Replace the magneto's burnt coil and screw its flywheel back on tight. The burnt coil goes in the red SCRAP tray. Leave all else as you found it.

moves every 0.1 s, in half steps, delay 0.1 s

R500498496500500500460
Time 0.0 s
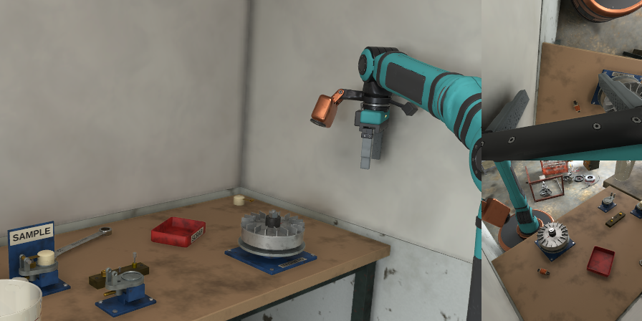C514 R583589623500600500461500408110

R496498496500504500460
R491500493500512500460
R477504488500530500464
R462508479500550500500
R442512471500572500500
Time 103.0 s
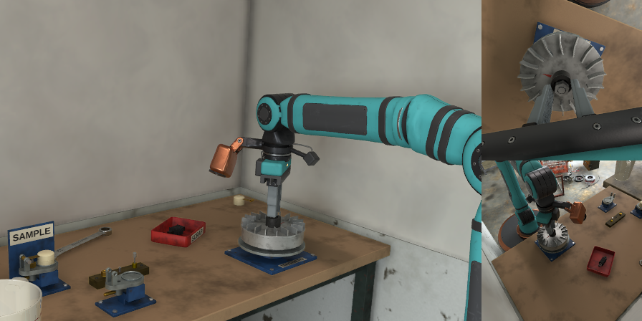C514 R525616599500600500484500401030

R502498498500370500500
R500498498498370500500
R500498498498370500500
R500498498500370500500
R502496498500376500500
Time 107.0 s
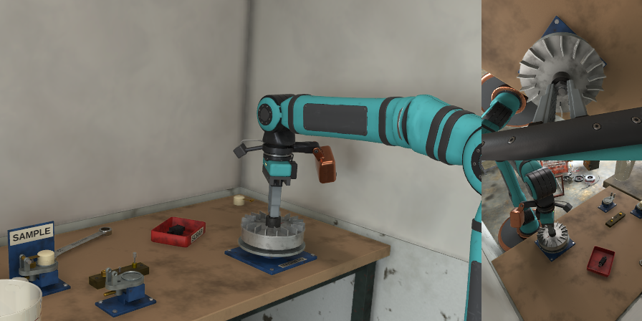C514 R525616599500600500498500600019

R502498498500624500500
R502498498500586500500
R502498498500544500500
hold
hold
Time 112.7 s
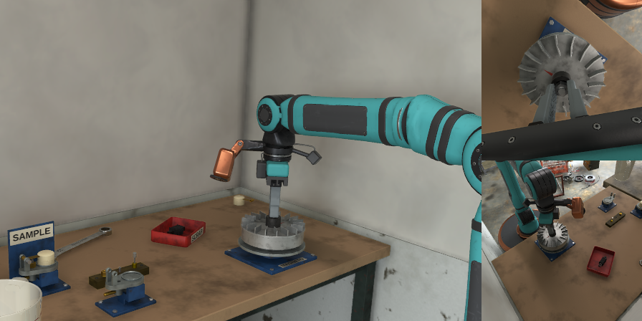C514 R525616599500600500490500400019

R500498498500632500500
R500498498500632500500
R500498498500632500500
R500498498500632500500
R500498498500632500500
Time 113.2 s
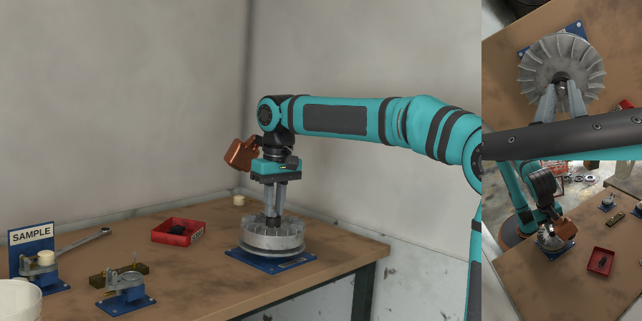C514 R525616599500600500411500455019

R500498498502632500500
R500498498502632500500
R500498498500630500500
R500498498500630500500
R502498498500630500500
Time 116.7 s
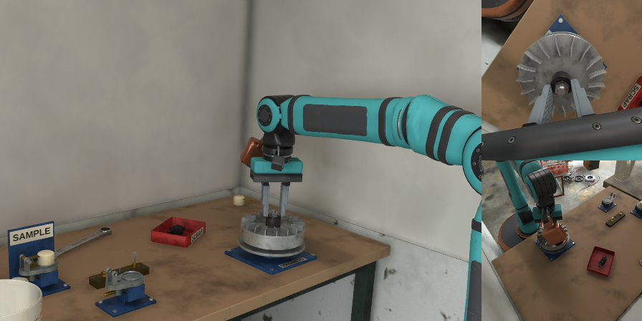C514 R525617599500600500404500471030

R502498498500370502500
R502496498500370500500
R502496498500370500500
R500496498500370500500
R500498498500370500500
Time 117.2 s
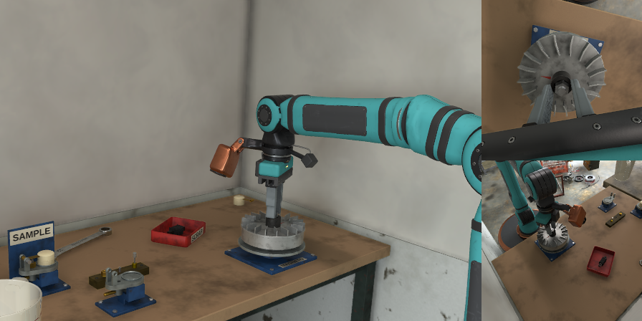C514 R525616599500600500474500404030

R500498496500370500500
R502498496500370500500
R502498498500368500500
R502498498498368500500
R500498498500370500500
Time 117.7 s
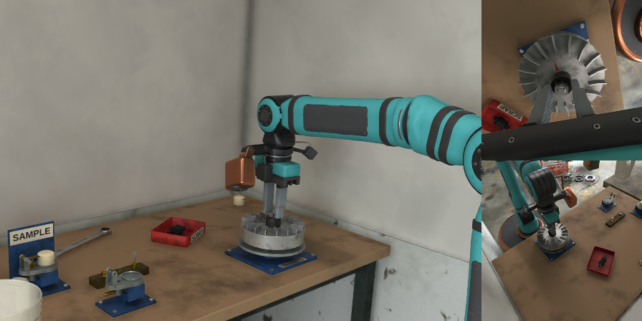C514 R525617599500600501567501426030

R500498498500378500500
R500496498500414500500
hold
hold
hold
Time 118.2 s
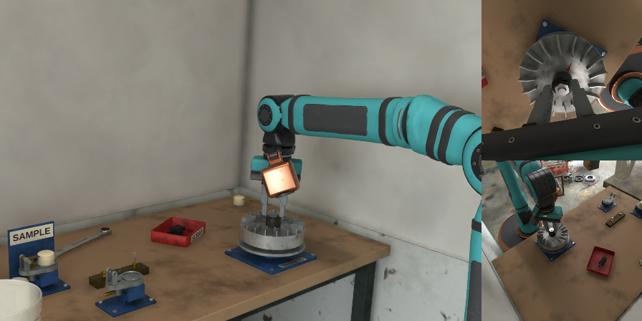C514 R525616599500600500599500486030

hold
R502498498500500500471
hold
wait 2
R500498498500524500500
R500498498500566500500
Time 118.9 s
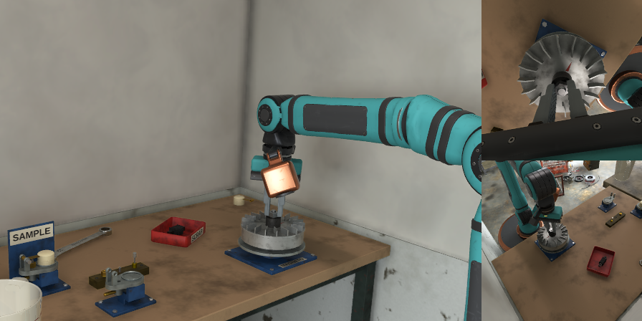C514 R525616599500600500599500485019

R500498498500606500500
R500498498500628500500
R500498498500632500500
R500498498500632500500
R502498498500630500500
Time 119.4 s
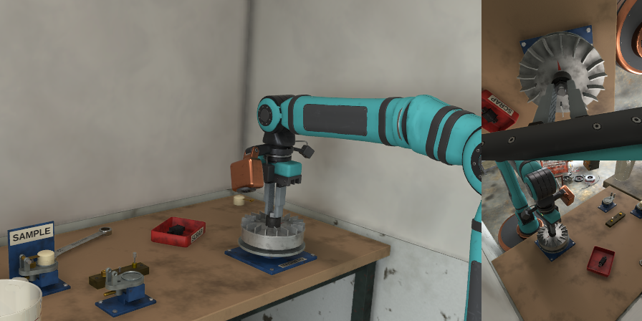C514 R525616599500600500564500423019

R502498498500630500500
R502498498500630500500
R500498498500632500500
R500498498500632500500
R500498498500632500500
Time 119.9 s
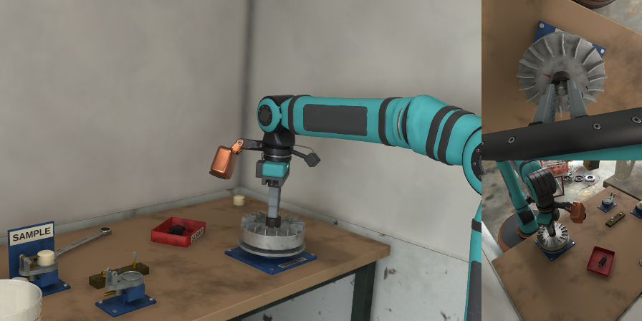C514 R525617599500600500469500405019

R500498498500630500500
R502498498500630500500
R502498498500630500500
R502498498500630500500
R502498498500632500500
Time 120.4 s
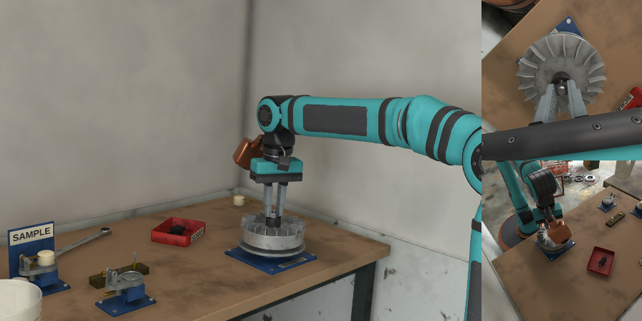C514 R525617599500600500403500475019

R502498498500632500500
R502498498500632500500
R502498498500630500500
R502498498500622500500
R502498498500610500500
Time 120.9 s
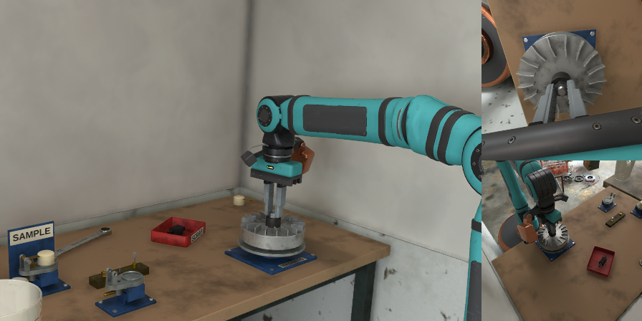C514 R525617599500600500428500569019

R502498498500592500500
R502498498500576500500
R502498498500560500500
R502498498500550500500
R500498498500536500500
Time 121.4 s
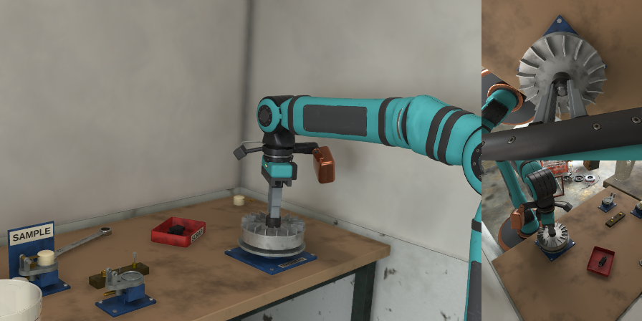C514 R525617599500600500487500599019

R500498498500524500500
hold
hold
R500498498500506500530
hold
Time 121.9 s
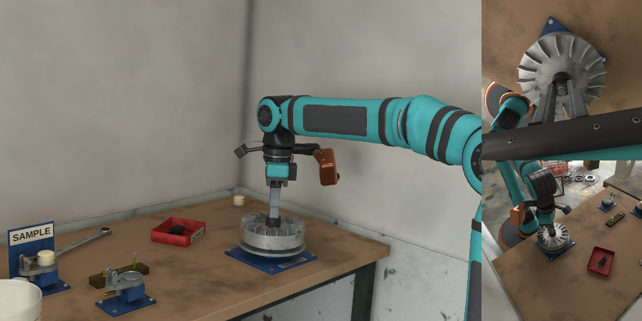C514 R525617599500600500500500600020

hold
hold
R502496496
R502490498
R502480498
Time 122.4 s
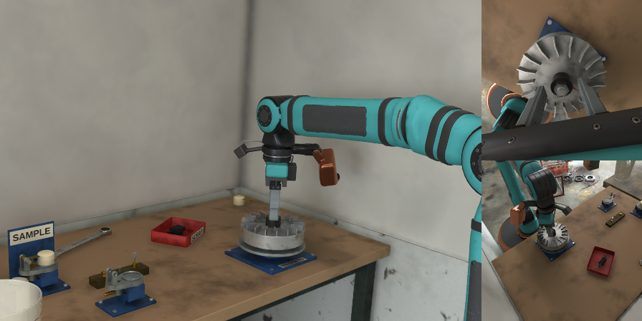C514 R525617599500600500503500600050

R502464496
R502450494500496500500
R509434487500488500500
R516424479500480500500
R527418466500466500500
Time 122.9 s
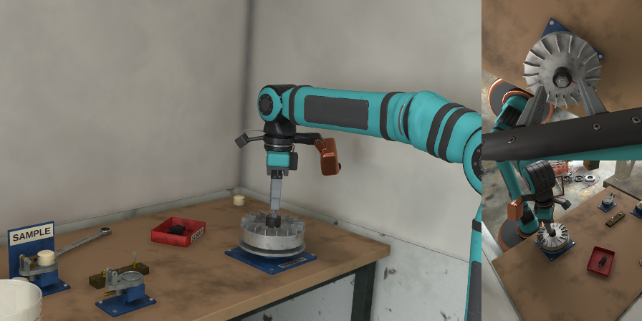C514 R526609598500600500501500600050

R534418455500456500500
R536428451502452500500
R534440455500456500500
R527456464500466500500
R518470475500476500500
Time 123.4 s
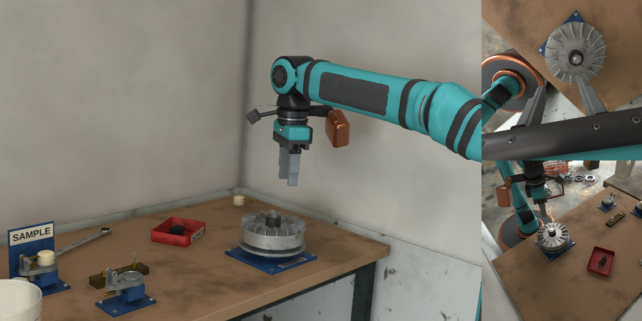C514 R532593590500600500471500596050

R509484487
hold
R502496498
R502498498
hold
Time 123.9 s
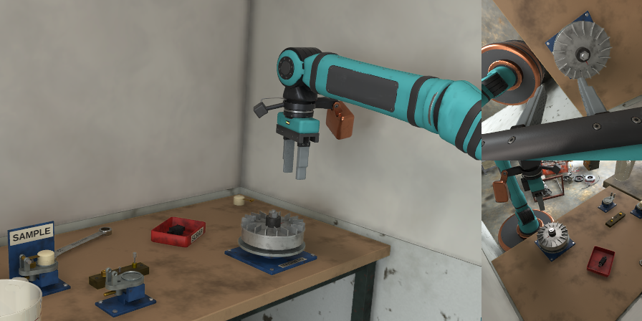C514 R534589587500600500461500592050

hold
hold
hold
hold
hold
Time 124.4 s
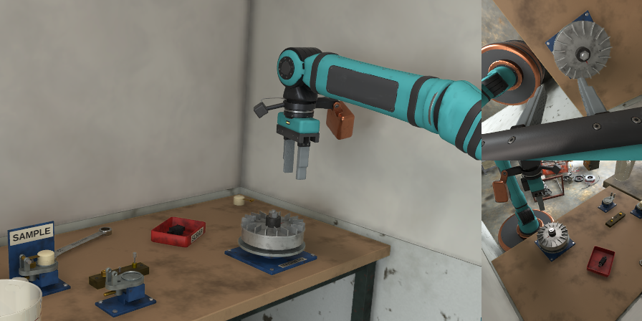C514 R534589587500600500461500592050

done
